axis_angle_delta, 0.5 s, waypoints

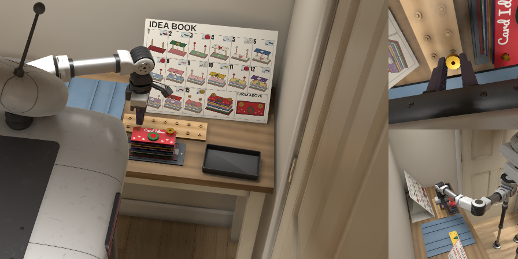R 730 -168 56, 0 0 -100, -100 1 0, 22. Base. Camera -738 -356 1434, 72 1 -69, 8 -99 7

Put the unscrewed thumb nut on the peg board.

position: 0.1 0.0 -1.7; rotation: -0.27 -0.96 0.04 0.2; gripper: 1.0
base: 0.0 0.0 0.0
